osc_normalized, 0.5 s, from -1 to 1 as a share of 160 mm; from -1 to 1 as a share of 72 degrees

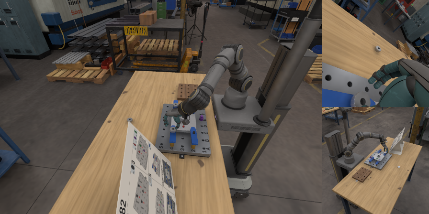R 439 341 102, 1 0 -100, 88 -48 1, 37, tips 10 15 103, 22 64 106, 7 66 108. Base. Camera 417 882 633, 10 -78 -61, -99 -12 -1

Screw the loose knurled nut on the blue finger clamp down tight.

[-0.015, 0.014, -0.006, 0.000, 0.004, 0.283, -0.18, 0.009, 0.000, 0.006, -0.002, 0.011, -0.002, 0.001, -0.002, -0.006, 0.000, 0.000, 0.000]
